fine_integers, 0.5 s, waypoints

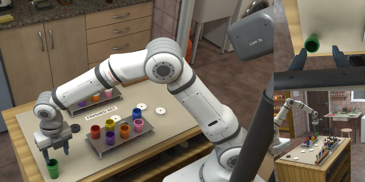R 391 481 1013, 1 0 -100, 4 -100 0, 57. Base. Camera -305 631 1815, 66 -44 -61, -53 -85 5
39072,48094,101281,31404,704,128,5744,0,0,0

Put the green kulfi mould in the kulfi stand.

39005,49925,100936,31472,705,142,5744,-2,3,-3
